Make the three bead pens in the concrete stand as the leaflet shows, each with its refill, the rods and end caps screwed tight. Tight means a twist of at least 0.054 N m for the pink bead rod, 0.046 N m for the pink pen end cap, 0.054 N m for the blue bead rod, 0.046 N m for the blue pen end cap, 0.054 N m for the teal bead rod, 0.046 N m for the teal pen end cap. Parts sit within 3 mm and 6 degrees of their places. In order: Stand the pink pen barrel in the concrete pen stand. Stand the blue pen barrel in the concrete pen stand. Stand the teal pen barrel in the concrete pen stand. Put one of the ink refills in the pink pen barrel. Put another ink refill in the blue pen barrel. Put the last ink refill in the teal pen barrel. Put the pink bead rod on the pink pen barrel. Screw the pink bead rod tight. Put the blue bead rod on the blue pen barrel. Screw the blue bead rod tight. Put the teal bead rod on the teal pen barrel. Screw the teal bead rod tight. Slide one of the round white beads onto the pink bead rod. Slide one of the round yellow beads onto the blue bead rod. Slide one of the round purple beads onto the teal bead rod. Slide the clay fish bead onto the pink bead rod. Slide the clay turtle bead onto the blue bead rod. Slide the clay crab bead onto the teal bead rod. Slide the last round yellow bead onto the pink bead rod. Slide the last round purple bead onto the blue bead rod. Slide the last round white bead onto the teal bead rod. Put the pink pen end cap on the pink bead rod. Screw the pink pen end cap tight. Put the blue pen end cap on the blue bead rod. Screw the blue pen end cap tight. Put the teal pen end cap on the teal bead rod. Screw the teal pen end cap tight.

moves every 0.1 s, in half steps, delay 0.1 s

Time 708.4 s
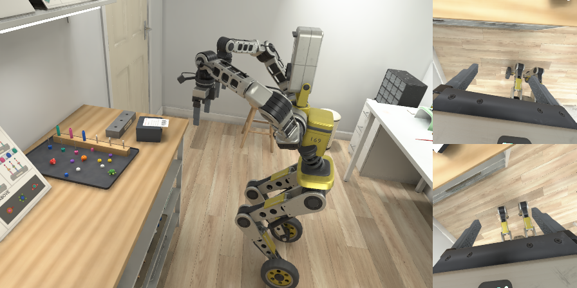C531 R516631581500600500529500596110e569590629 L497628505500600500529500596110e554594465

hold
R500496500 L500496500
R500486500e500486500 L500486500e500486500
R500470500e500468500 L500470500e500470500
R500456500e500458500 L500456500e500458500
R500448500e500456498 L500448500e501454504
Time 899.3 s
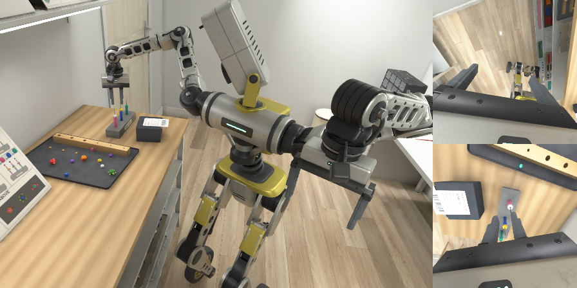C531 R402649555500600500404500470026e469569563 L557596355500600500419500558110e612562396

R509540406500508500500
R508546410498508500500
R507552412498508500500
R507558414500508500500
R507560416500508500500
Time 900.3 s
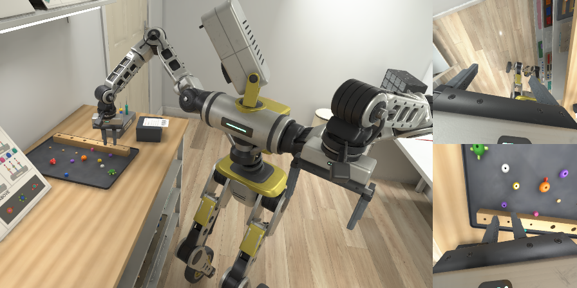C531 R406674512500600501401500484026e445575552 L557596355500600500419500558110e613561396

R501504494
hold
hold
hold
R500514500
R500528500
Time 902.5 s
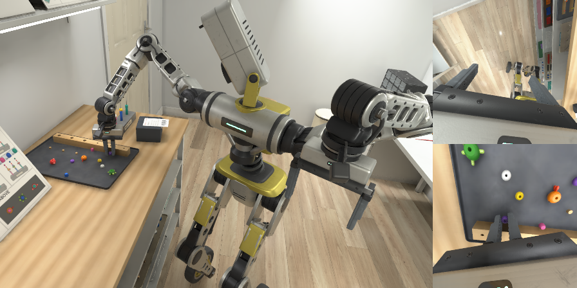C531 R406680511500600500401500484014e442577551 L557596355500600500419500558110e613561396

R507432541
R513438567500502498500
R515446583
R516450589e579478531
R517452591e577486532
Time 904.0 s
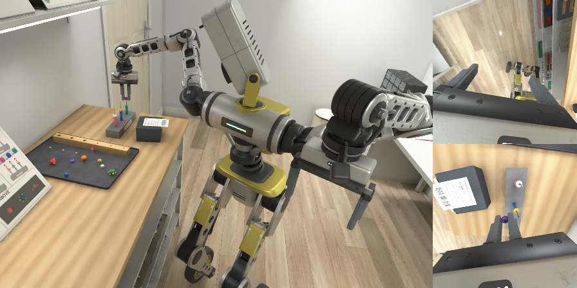C531 R407647579500600499401500487014e476575569 L557596355500600500419500558110e613561396

R473490588
R479498568
R487512540
R493518516
hold
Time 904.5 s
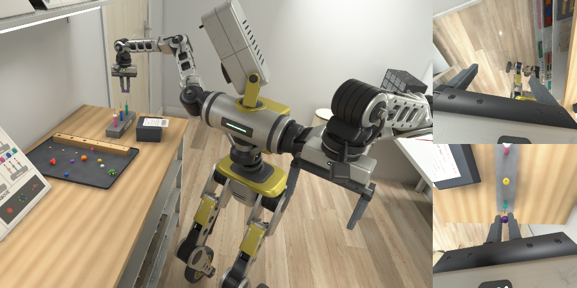C531 R402648594500600500401500487014e469581570 L557596355500600500419500558110e613561396

hold
hold
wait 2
R502508498
R503518495
R503520497
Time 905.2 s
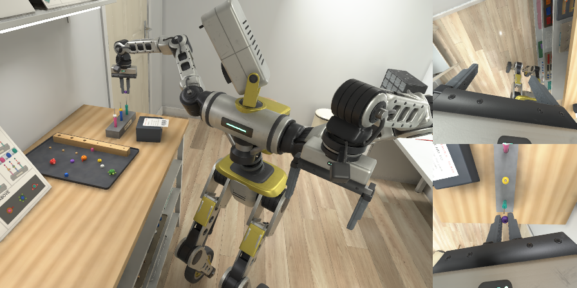C531 R402649594500600500401500487014e469581570 L557596355500600500419500558110e612561396

R502514498
R500512498
R500510500
R500506500
hold
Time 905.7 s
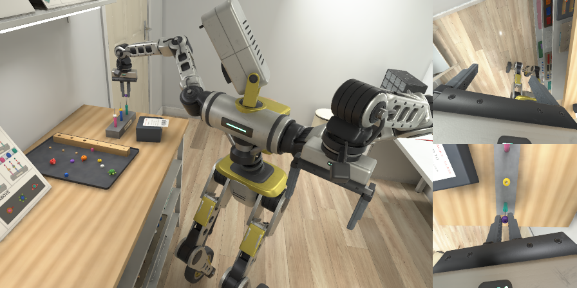C531 R402653593500600500401500487014e469582571 L557596355500600500419500558110e612561396

hold
hold
R498516500
R498532500
R498540500
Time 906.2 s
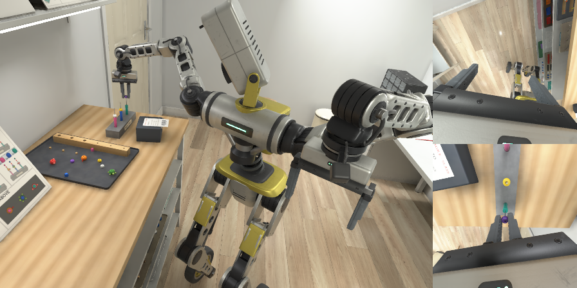C531 R402656593500600500401500487014e468583571 L557596355500600500419500558110e612561396

R500540502
R500534500e499518506
R500524500
R500512500
hold
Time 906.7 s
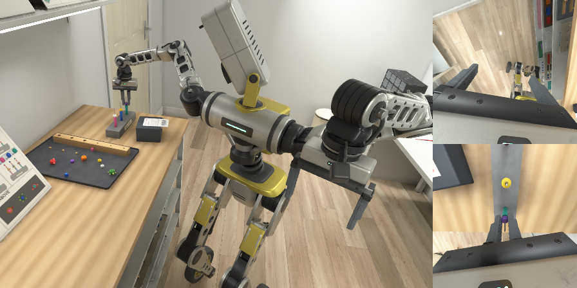C531 R402664593500600500401500487014e467586572 L557596355500600500419500558110e612561396

R500500500
hold
R500500500500502500520
hold
R500500500500500500500
hold
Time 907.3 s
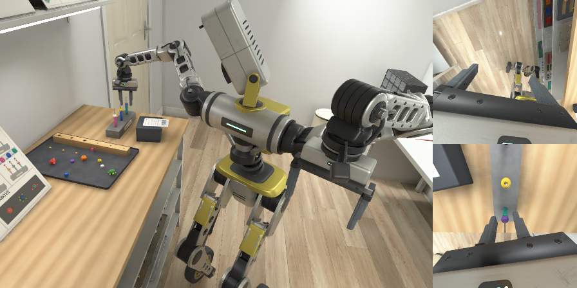C531 R402664593500600500401500487034e467586572 L557596355500600500419500558110e612561396

R500496500
R500480500
R500460500
R500434500
R501418494
R500430473
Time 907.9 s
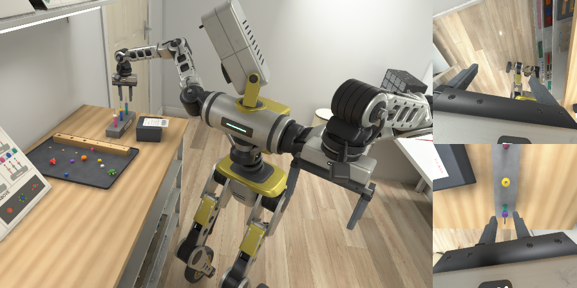C531 R402653593500600500401500487034e469581570 L557596355500600500419500558110e612561396

R500456447
R500486418500498500500e516474490
R500506402e510480491
R498514394
R498516392
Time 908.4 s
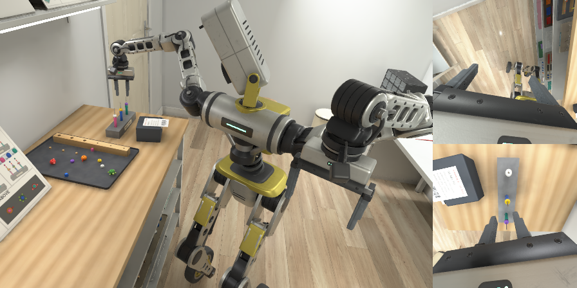C531 R402646575500600501401500487034e472574567 L557596355500600500419500558110e612561396

R494520395498498500500
R491524397
R487528398e462500486
R484532401e453506484
R476534405500498500500e444510480
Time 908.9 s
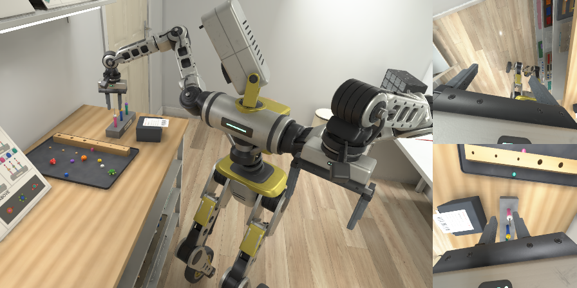C531 R400652547500600500401500486034e464571563 L557596355500600500419500558110e612561396

R472538406e435516478
R468542407
R465546410498498500500
R461548412
R460548413
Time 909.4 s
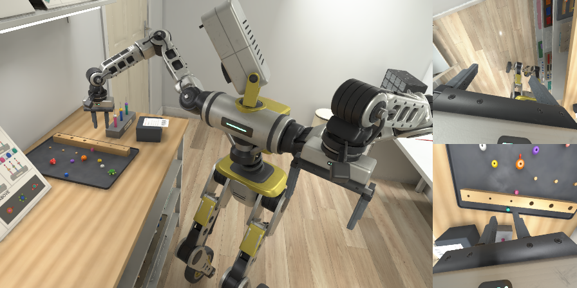C531 R392663522500600500401500484034e445579555 L557596355500600500419500558110e613561396

R460546417500498500500
R466544424
R474534442
R481522461
R489510480
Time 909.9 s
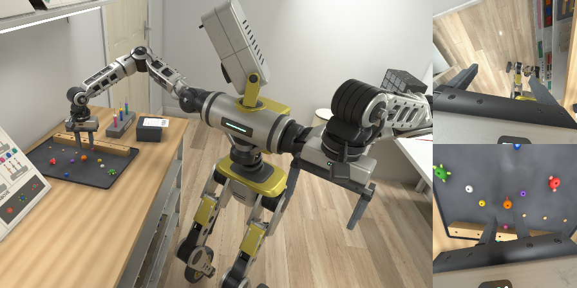C531 R383674503501600500401501483034e431594549 L557596355500600500419500558110e613561396

hold
hold
hold
hold
R500514498500496500500
R500530498500494500500
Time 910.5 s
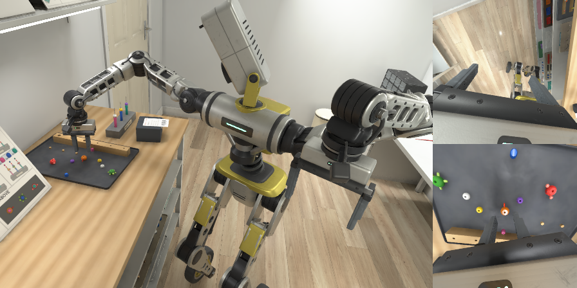C531 R382675501500600500401500483034e431596548 L557596355500600500419500558110e613561396

R500538500
R500536500
R502532500
R500524500
R500512500
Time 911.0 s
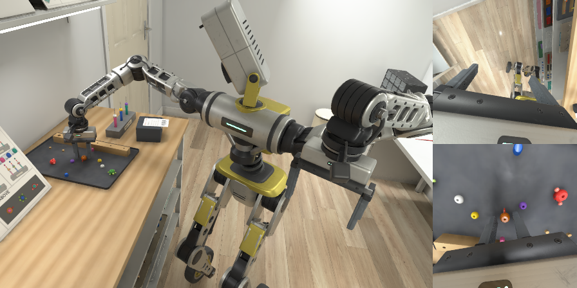C531 R382685501500600500402500481034e429601548 L557596355500600500419500558110e613561396

R500504500
R500500500
hold
R500500500500500500482
hold
hold
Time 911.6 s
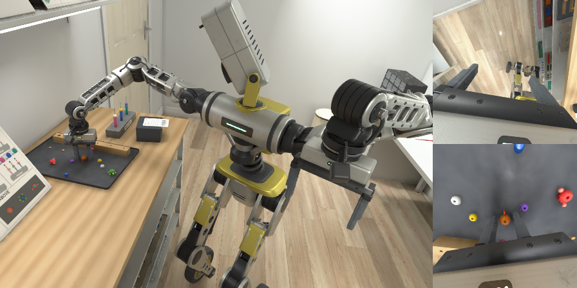C531 R382685501500600500402500481019e429601548 L557596355500600500419500558110e613561396

hold
R500496500
R500480500500500500496
R500460500500498500500
R501446504500494500500e512474509
R502442510500486500500
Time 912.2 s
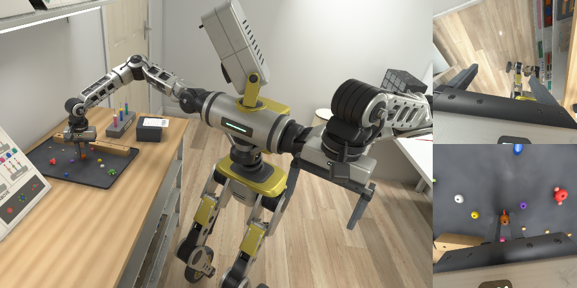C531 R382680501500600500402500480019e431597549 L557596355500600500419500558110e613561396

R504458516500476500500
R507476521500468500500
R507486523500464500500
R506486527500462500500
R506486527500462498500
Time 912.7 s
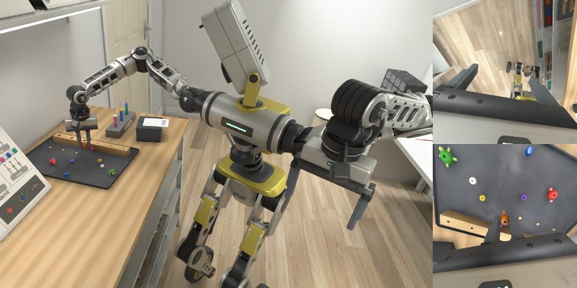C531 R384671507500600500412500452019e435589551 L557596355500600500419500558110e613561396

R508486525500462498500
R508488525500462500500
R508488525500462500500
R506486525500464500500
R506486525502464500500
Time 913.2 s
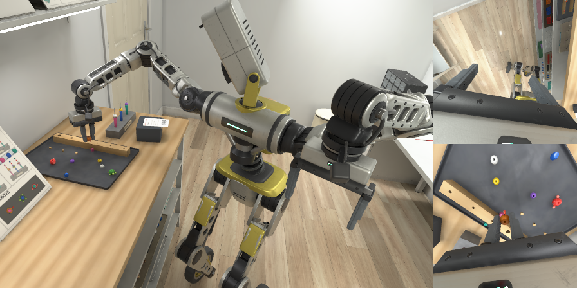C531 R386668513500600500432500427019e439585554 L557596355500600500419500558110e613561396

R508488525500462500500
R508488525500462500500
R506486525500462500500
R506486525500462500500
R508488527500462500500
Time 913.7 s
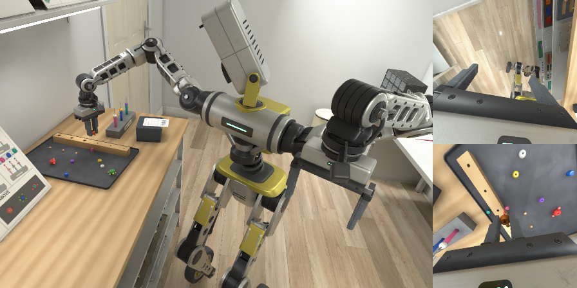C531 R387664521500600500464500407019e444582557 L557596355500600500419500558110e613561396

R508488525500462500500
R506486525502462500500
R506486525500462500500
R506488527500462500500e520502516
R508488525500462500500
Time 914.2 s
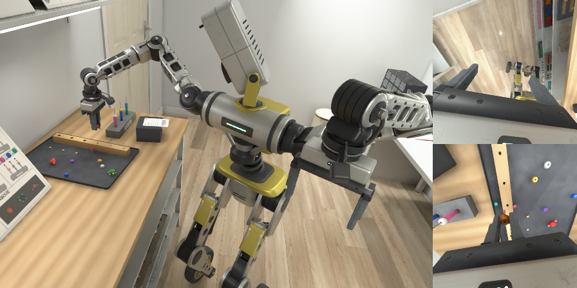C531 R389661527500600500495500400019e449581560 L557596355500600500419500558110e613561396

R508488525502462500500
R508486525500464500500
R508486525500464498500
R506486525500462500500
R506488525500462500500
